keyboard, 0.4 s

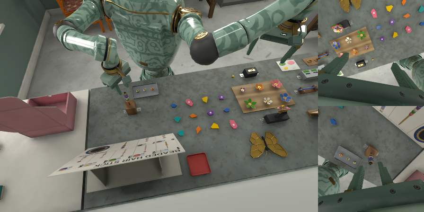R -185 542 391, 1 100 0, -56 0 -83, 36. L 383 448 456, 0 100 0, -91 0 42, 110. Base. Camera 756, -5 87 48, 100 5 0

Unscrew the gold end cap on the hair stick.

R> a1 f23 w2 e23
